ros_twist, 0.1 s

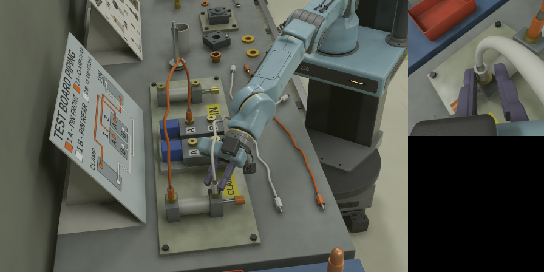R 954 85 85, 90 7 -43, 8 -100 1, 22. Base. Camera 1678 540 909, -64 -44 -63, -53 85 -5

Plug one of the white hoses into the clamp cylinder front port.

twist: {linear: {x: -0.027, y: 0.012, z: 0.020}, angular: {x: 0.47, y: 0.10, z: -0.27}}
gripper: {position: 0.022}
cmd_vel: {linear: {x: 0.000, y: 0.000}, angular: {z: 0.00}}
